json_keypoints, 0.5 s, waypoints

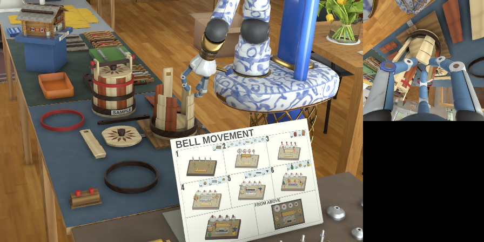R 384 85 200, 5 -34 -94, 94 35 -8, 29, tips 0 -23 145, 19 11 145, -20 12 145. Base. Camera 1337 1449 899, -50 -75 -44, -84 53 4
{"arm": {"points": [377.9, 126.2, 312.3, 360.7, 76.4, 201.6, 406.8, 93.5, 197.8], "thumb": [0.0, -22.6, 145.5], "index": [18.7, 10.9, 145.0], "middle": [-20.5, 11.9, 145.2]}, "base": [0.0, 0.0, 0.000]}

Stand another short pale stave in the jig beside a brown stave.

{"arm": {"points": [386.9, 70.7, 295.4, 359.4, 74.0, 175.4, 413.8, 64.9, 175.3], "thumb": [0.0, -25.6, 146.5], "index": [21.7, 12.9, 146.0], "middle": [-22.7, 12.4, 145.6]}, "base": [0.2, -0.1, 0.000]}
